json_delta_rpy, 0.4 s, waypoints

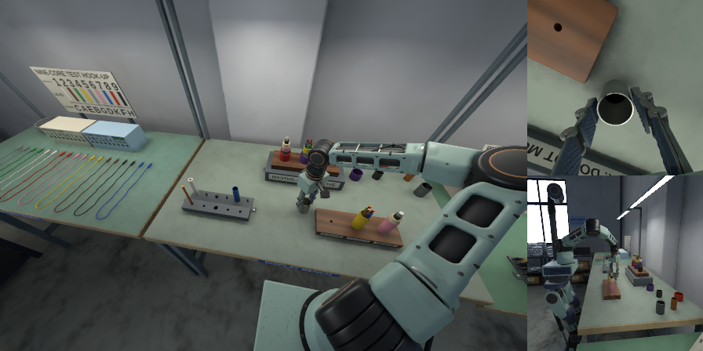R 442 45 915, 0 0 -100, -67 74 0, 51. Base. Head 10 48. Camera -2 149 1553, 66 12 -74, 17 -98 0

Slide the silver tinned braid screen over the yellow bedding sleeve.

{"arm": {"position": {"x": 0.0, "y": 0.0, "z": 3.0}, "grip": 0.27}, "head": {"pan": 0.2, "tilt": -0.1}}
